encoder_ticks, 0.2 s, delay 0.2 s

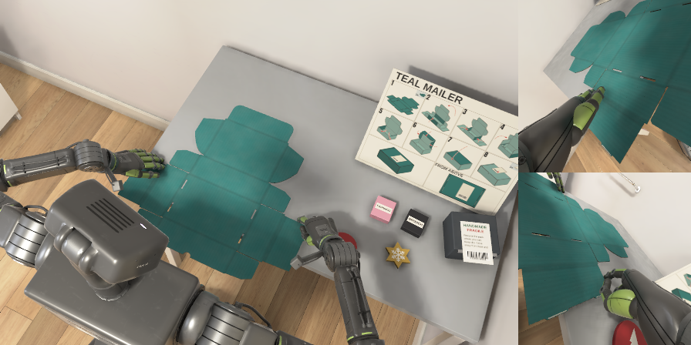R joints 13 70 -30 116 72 -43 -9, 417 -275 802, 7 6 -100, 76 64 9, 0, tips 33 78 94, 29 109 122, 6 40 64, -10 38 59, -22 37 55. L joints 18 70 -36 130 53 -65 27, 353 260 806, -15 7 -99, -89 42 17, 29, tips 55 -104 74, 27 -142 99, 5 -154 101, -18 -145 98, -40 -123 85. Torso joints 374. Base. Camera -119 -348 2136, 44 19 -88, 43 -90 1
2193,2845,1710,3363,2865,1563,1946,0,33,78,94,29,109,122,6,40,64,-10,38,59,-22,37,55,2257,2850,1633,3529,2652,1311,2356,29,55,-104,74,27,-142,99,5,-154,101,-18,-145,98,-40,-123,85,374,0,0,2048

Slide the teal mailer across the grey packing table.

2199,2846,1708,3365,2862,1549,1951,0,33,79,95,28,102,124,6,40,64,-9,37,60,-22,37,55,2266,2851,1636,3532,2668,1304,2348,27,55,-103,75,27,-144,96,5,-150,105,-18,-145,97,-40,-123,85,374,0,0,2048
